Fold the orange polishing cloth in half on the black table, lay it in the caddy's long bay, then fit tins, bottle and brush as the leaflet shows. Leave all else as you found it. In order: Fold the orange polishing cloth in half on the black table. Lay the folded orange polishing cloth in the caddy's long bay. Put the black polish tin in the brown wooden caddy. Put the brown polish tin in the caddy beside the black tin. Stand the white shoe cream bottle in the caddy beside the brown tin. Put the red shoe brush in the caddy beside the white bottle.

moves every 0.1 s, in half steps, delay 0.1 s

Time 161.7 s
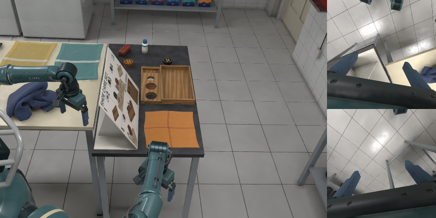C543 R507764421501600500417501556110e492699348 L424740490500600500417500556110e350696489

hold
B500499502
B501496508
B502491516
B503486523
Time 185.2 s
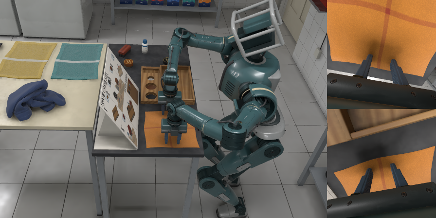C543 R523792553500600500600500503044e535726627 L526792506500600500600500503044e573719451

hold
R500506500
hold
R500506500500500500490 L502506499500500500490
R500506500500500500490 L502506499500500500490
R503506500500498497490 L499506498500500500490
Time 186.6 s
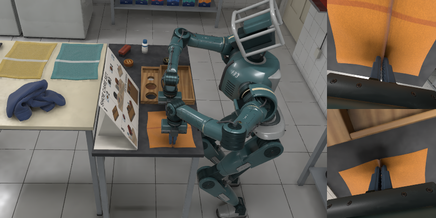C543 R523792553500600500600500503003e535726627 L526792506500600500600500503006e573719451

R502508499502500499495
hold
L499508498
hold
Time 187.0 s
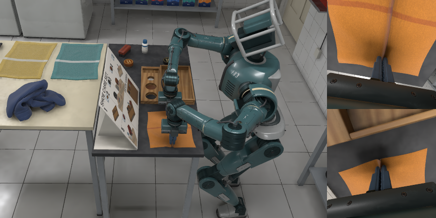C543 R523792553499600501600501503002e535726627 L526792506500600500600500503002e573719450

hold
R500484500 L499484498
R494458500 L495458497
R489432499 L490432498
R486420499 L486420499
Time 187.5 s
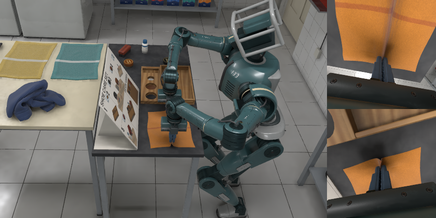C543 R522784553500600500600500503002e536723627 L525784506500600500600500503002e574717450

R473416500500498500500e509460495 L473418500e496466517
R460418500e511462488 L462418499e489462523
R457430500e509474486 L456428499
R467452499500500500500e507482486 L465448499
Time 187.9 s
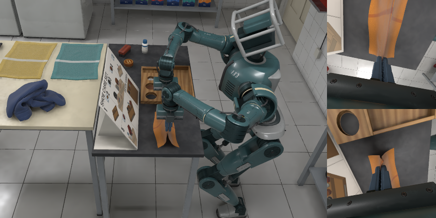C543 R515768553500600501600500503002e538716624 L518767505500600500600500503002e572710454

R504486499 L503486500
R545520500 L544520501
R568540501 L567540500
R574546502 L572544500
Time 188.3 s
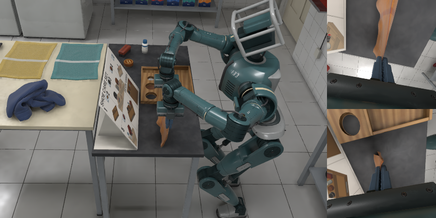C543 R521769553500600500600500503002e538716627 L524769506500600500600500503002e575712452

R572552503e498508515 L574550502
R569556503 L571556502
R564554503 L564556500
R557550501 L557550501
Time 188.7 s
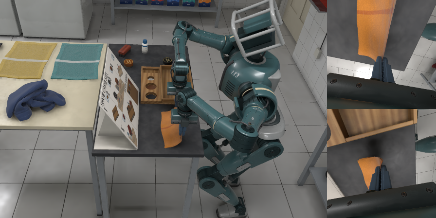C543 R536781553500600500600500503002e537718629 L539780506500600500600500502002e582719446

R547544502 L548544500e521518487
R541540501 L543540500
R533532501 L533532501
R525524502 L524524500e508526491
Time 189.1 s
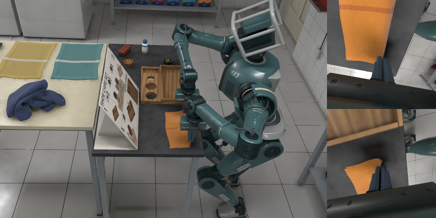C543 R545789553500600500600500504002e536722628 L548788507500600500600500502002e586723443

R514512501 L513512499
hold
hold
hold
R500500500502502499512 L500500500500500500512
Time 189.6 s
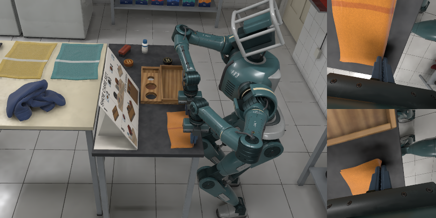C543 R547791554500600500600500504002e536722628 L550790507500600500600500503002e587725442

hold
R500500500500500500500
hold
R500496500500500500511 L500498500500500500511
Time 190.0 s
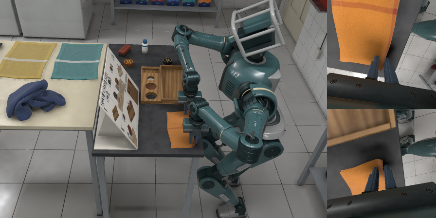C543 R547791554501600500600499503014e536722627 L550790507500600500600500503014e587725442

R500494500 L500494500
R500490500500500500515 L500488500500500500515
R500482500 L500482500
R500482500 L500484500
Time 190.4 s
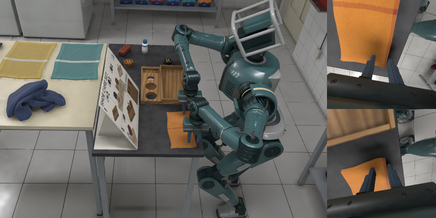C543 R547789554501600500600499503038e536721628 L550788506500600500600500503038e587725442

L500492500
hold
hold
R500508500500500506500 L500508500498498504500
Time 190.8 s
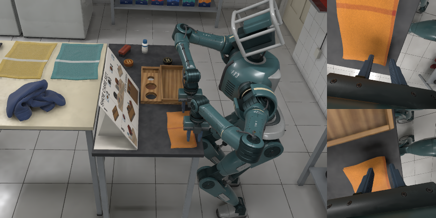C543 R547787554501600500600499503038e537720628 L550787507500600500600500503038e587725442

R500516500499500511500 L499516498498498510500
R500518500499500511500 L500520500499500511500
R499516498501500510500 L500518500501500510500
R500510500 L500510500500500506500
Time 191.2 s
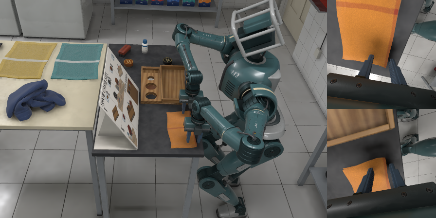C543 R547790554494600500600506503038e537720626 L550790506494600499600506503038e589727441

R500504500500500503500 L500502500500500503500
R500500500
R500500500500500500462 L500500500500500500462
hold
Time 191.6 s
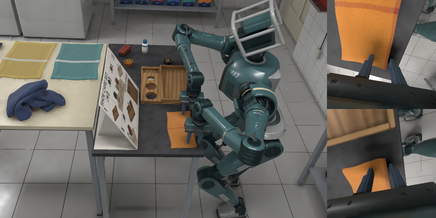C543 R547791554492600500600508503038e537720626 L550790506492600499600508503038e589727441

R500500500
hold
hold
hold
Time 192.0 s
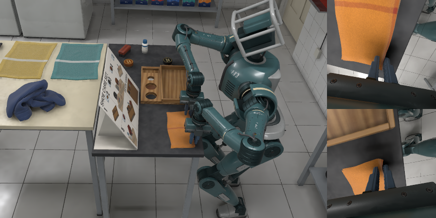C543 R547791554492600500600508503003e537720626 L550791506492600499600508503003e589727441

hold
hold
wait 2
R489474499e505480503 L487474501
R476446500 L476446500
